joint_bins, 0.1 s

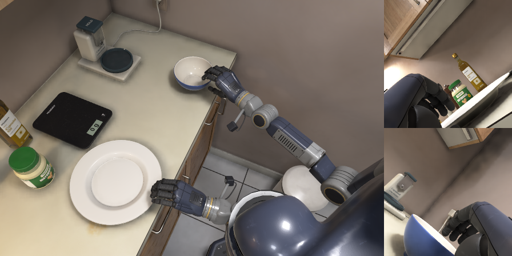R joints -22 19 0 74 16 -1 -21, 641 32 73, 77 26 -58, 51 29 81, 31, tips 15 24 125, 21 70 125, 4 70 125, -12 71 122, -27 73 109. L joints -20 -30 -8 103 -103 -82 104, 339 314 34, 50 70 -51, -36 -37 -86, 21, tips 15 -29 124, 21 -65 125, 4 -65 125, -12 -65 122, -27 -68 109. Torso joints 649. Camera 47 369 837, 48 -23 -84, -37 -93 5

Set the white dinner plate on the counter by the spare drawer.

131 130 124 123 129 132 129 64 128 131 127 128 127 128 128 127 128 128 126 128 128 126 128 128 130 136 127 130 136 129 58 128 128 128 128 128 128 128 128 128 128 128 128 128 128 128 128
